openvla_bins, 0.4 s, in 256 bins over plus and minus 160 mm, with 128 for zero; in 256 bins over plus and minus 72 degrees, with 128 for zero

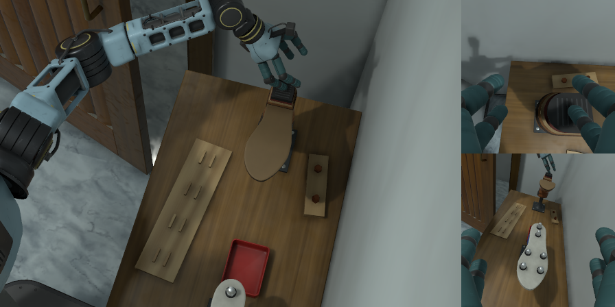R -101 438 1224, 22 -66 72, 96 2 -27, 112, tips 19 -66 131, 19 66 131, -19 66 131, -19 -66 131. L 134 -186 1674, 63 48 61, -22 87 -45, 67, tips 19 42 131, 19 -42 131, -19 -42 131, -19 42 132. Base. Camera 1706, 3 -43 -90

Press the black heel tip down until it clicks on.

128 127 128 128 128 128 255 128 128 128 128 128 128 128 128 128 128 128 128 102 124 80 128 128 128 154 128 128 128 128 128 128 128 128 128 128 127 127 128 128 128
